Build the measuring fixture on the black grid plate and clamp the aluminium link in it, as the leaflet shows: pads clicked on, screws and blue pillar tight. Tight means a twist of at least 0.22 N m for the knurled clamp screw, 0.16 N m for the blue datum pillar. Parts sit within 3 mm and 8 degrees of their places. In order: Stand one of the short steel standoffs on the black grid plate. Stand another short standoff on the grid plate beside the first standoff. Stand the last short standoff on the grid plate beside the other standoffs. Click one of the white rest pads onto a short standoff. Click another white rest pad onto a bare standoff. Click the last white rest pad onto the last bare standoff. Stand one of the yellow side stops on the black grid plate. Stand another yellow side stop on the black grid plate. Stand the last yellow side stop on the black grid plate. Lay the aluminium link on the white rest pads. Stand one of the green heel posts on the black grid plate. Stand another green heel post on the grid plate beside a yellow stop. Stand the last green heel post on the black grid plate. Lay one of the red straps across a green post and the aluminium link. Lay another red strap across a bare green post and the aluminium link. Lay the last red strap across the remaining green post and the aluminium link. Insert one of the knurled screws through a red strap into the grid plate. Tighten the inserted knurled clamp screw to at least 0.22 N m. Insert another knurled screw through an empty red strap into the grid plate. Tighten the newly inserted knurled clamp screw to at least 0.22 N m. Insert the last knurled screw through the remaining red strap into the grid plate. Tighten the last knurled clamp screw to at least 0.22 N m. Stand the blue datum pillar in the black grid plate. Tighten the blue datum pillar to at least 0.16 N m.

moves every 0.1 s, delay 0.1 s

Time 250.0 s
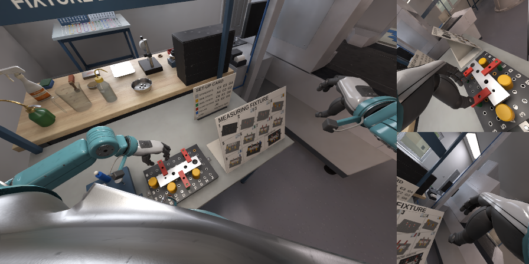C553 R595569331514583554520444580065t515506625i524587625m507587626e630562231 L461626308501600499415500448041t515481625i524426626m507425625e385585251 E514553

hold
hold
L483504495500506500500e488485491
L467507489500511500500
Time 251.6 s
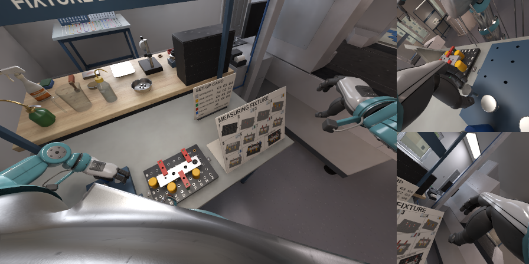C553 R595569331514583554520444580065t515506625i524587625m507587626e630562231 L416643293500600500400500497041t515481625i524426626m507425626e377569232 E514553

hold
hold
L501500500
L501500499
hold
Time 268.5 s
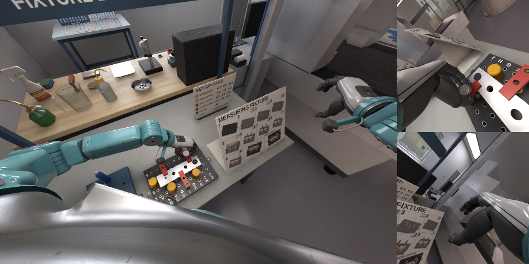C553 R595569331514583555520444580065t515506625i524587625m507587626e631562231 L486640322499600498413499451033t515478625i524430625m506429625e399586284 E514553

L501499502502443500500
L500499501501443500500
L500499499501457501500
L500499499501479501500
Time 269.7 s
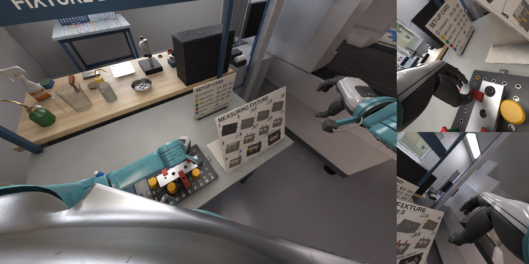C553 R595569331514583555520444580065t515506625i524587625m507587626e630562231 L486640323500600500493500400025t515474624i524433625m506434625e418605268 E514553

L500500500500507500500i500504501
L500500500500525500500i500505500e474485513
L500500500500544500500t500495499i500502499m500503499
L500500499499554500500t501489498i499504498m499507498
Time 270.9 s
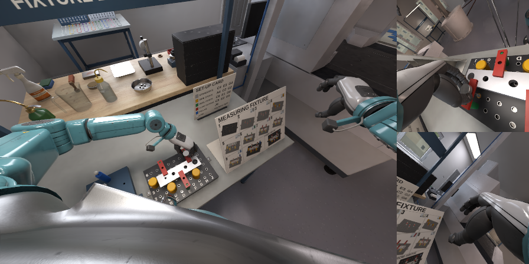C553 R595569331514583554520444580065t515506625i524587625m507587626e630562231 L486640323499600501405499530022t516472624i524435625m506436625e406573302 E514553

L500499500500556499500
L500499500500556500500t499487497e547497523
L500499500500556501500
L500499500500556501500
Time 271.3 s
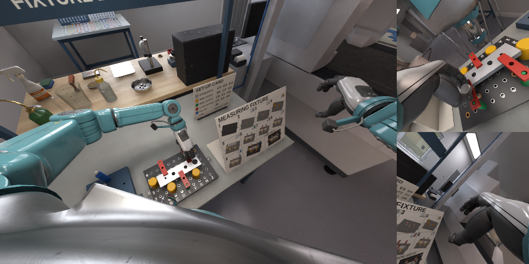C553 R595569331514583554520444580065t515506625i524587625m507587626e630562231 L486640323501600500457500590022t516472624i524436625m506436625e425573311 E514553

L500499500500555500500t499488497i499507498m500507497
L500499500500555500500e539491509
L500499500501555500500t499489498i499506499m500507498
L500499500501540501500t500491498i499505499m500506498
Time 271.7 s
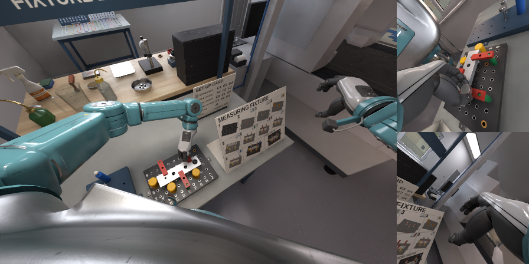C553 R595569331514583554520444580065t515506625i524587625m507587626e630562231 L486640323501600500535500593022t515473624i524436625m506436625e441570315 E514553

L500499500500517501500t500490498
hold
L500499500500500500500
Lt500491498i499504499
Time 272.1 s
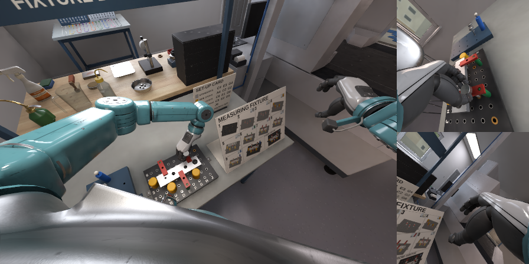C553 R595569331514583554520444580065t515506625i524587625m507587626e630562231 L486640323500600500558500582022t515473624i524436625m506435625e444570315 E514553

L500500500500499500500t500496499i499502499m500503499
L500500500500497500500t500501500i500499500m500499500
L500499500500482500500t500501500
L500500500500461500500t500502500i500498500m500498500
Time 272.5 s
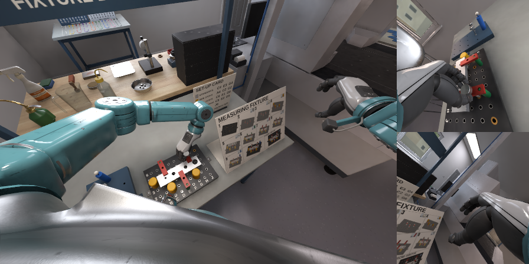C553 R595569331514583554520444580065t515506625i524587625m507587626e630562231 L486640323500600500549500587025t514475624i524435625m506434626e442570315 E514553

L500501500500448499500t500502500i500498500m500498500e468506495
L500500500500444499500t500504500i500496500m500496500
L500500500500444500500t500503500m500496500
L500500500500444500500t501501500
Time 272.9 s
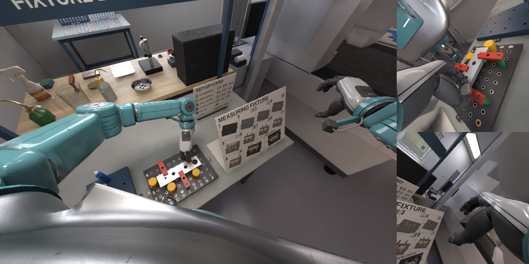C553 R595569331514583554520444580065t515506625i524587625m507587626e630562231 L486640323500600501483499599031t514477624i524431625m506431626e431572313 E514553

L500500500500444499500e451502482
L499500500500444499500
L499500499500445499500
L500500499500446499500
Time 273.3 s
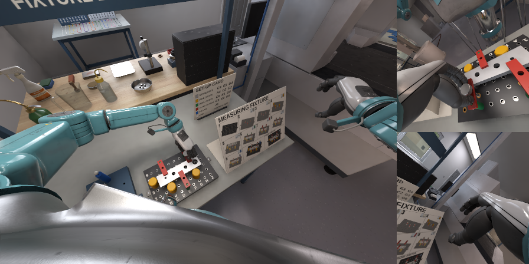C553 R595569331514583554520444580065t515506625i524587625m507587626e630562231 L486640323499600500416499555033t515478624i524430625m506429626e412573306 E514553

L501501499500447499500i499499500e469504474
L501500498500449499500e478519467
L502500498501449499500e488535457
L501500499501446500500e499542454
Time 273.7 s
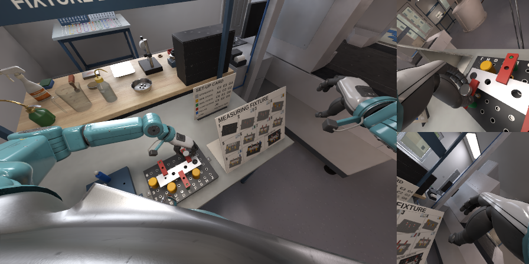C553 R595569331514583554520444580065t515506625i524587625m507587626e630562231 L486640322499600499404499473034t515478624i523429625m506429626e398581290 E514553

L500500501501444500500
L500499501502443500500
L500499501502443500500
L500499501501443500500
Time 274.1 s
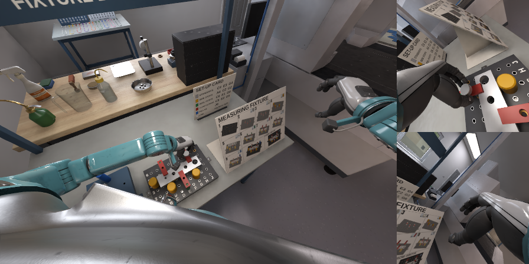C553 R595569331514583554520444580065t515506625i524587625m507587626e630562231 L486640323500600499454499411034t515478624i523429625m506429626e407597274 E514553

L500499500501453501500
L501500499501475501500
L501500499501492501500
hold
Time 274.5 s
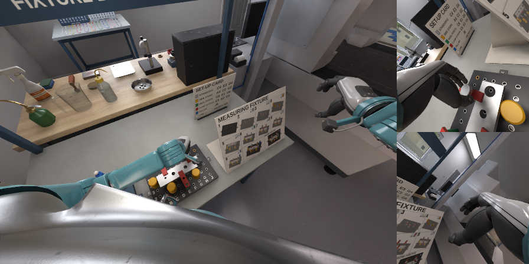C553 R595569331514583554520444580065t515506625i524587625m507587626e630562231 L486640323501600500495500400034t515478624i523429625m506429626e419605268 E514553

hold
L500500500500501501500t500495500i500505500m500506500
L500500500500502500500
Lt500495500i500505500m500506500
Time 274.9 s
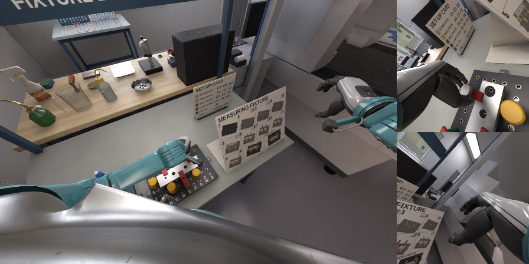C553 R595569331514583554520444580065t515506625i524587625m507587626e630562231 L486640323500600500494500400027t515474624i523433625m506433626e419605268 E514553

L500500500500502500500t500501500i500505500m500506500
L500500500500503500500t500499499i500501499m500501499
L500501500500507500500t500492498i500503499m500503498
L500501499500525500500t501485496i499505498m500505497
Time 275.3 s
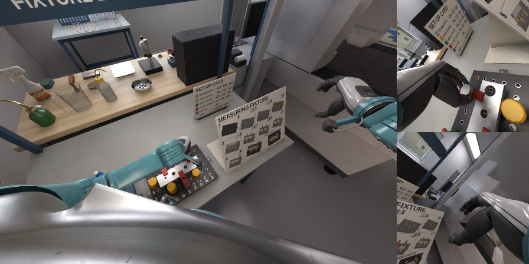C553 R595569331514583554520444580065t515506625i524587625m507587626e630562231 L486640323500600500489500401024t516474624i524434625m506435625e417605268 E514553

L500500500500544500500t501483496i499507498m500507497
L500500500500553500500t501485496
L500500500499555500500
L500500500499555500500t500486496
